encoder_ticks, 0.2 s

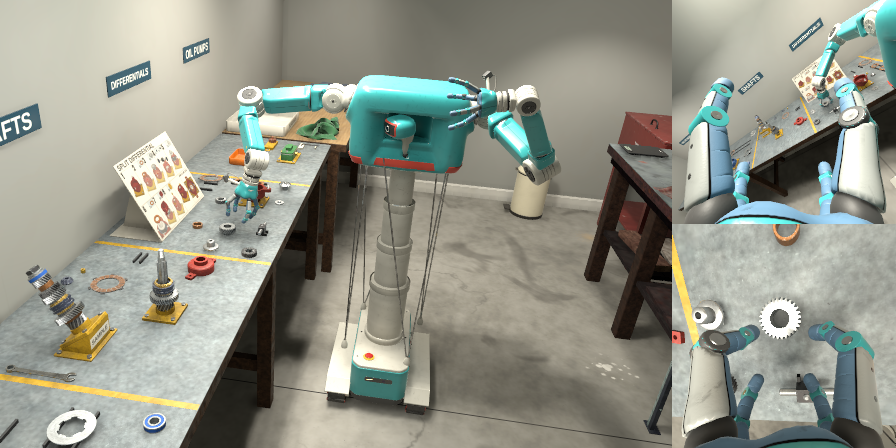R joints 2 85 -31 110 56 -66 -94, 317 -562 78, 11 -26 -96, -59 76 -28, 72, tips 0 -43 123, 43 0 123, 0 43 123, -44 0 123. L joints 54 41 -3 108 -66 71 -104, 417 116 566, 2 -99 -14, -99 -4 12, 126, tips 0 73 123, 73 0 123, 0 -73 123, -73 0 123. Torso joints 559. Base. Camera 2129 -13 957, -90 -10 -43, -14 99 6
2068,3019,1691,3301,2683,1299,984,72,0,-43,123,43,0,123,0,43,123,-44,0,123,2663,2511,2013,3279,1293,2859,868,126,0,73,123,73,0,123,0,-73,123,-73,0,123,559,0,0,2048

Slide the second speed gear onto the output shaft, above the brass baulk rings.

2080,3017,1695,3198,2828,1338,838,72,0,-43,123,43,0,123,0,43,123,-44,0,123,2663,2511,2013,3279,1293,2859,868,126,0,73,123,73,0,123,0,-73,123,-73,0,123,559,0,0,2048
